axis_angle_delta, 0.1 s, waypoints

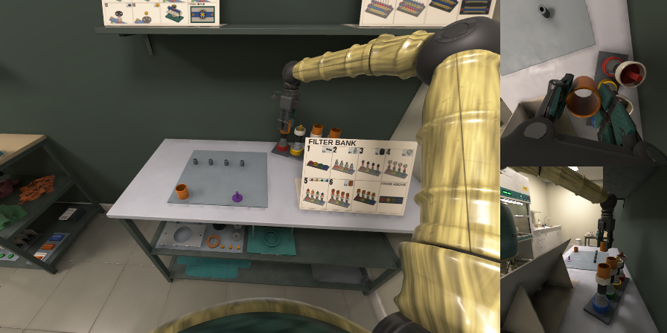R 888 -370 222, -1 1 -100, 63 -77 -1, 45. Base. Head -13 40. Camera 133 -20 644, 75 -17 -64, -22 -98 0

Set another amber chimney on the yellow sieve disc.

position: 1.3 -2.5 1.2; rotation: -0.51 -0.44 -0.73 1.1; gripper: 3.8
base: 0.0 0.0 0.0
